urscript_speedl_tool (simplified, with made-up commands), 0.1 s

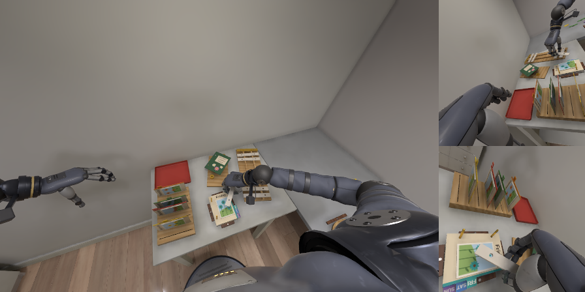R 57 664 314, -1 100 1, -93 -1 37, 18, tips 15 29 124, 24 62 126, 6 63 125, -9 41 59, -21 40 54. L -435 490 234, 23 97 8, -64 21 -74, 96, tips 15 12 123, 21 -106 124, 4 -106 125, -13 -107 122, -28 -104 102. Base. Camera 771, 0 74 68, 100 0 0

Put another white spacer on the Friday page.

right: speedl(in_tool([0.080, 0.057, 0.002, -0.01, -0.01, -0.73]), a=5)
right: rq_move(247)
right: set_thumb([0.000, 0.000, 0.000])
right: set_index([0.000, 0.000, 0.000])
right: set_middle([0.000, 0.000, 0.000])
right: set_ring([0.000, 0.000, 0.000])
right: set_little([0.000, 0.000, 0.000])
left: speedl(in_tool([0.000, 0.000, 0.000, 0.00, 0.00, 0.00]), a=5)
left: rq_move(0)
left: set_thumb([0.000, 0.000, 0.000])
left: set_index([0.000, 0.000, 0.000])
left: set_middle([0.000, 0.000, 0.000])
left: set_ring([0.000, 0.000, 0.000])
left: set_little([0.000, 0.000, 0.000])
set_base([0.000, 0.000, 0.00])
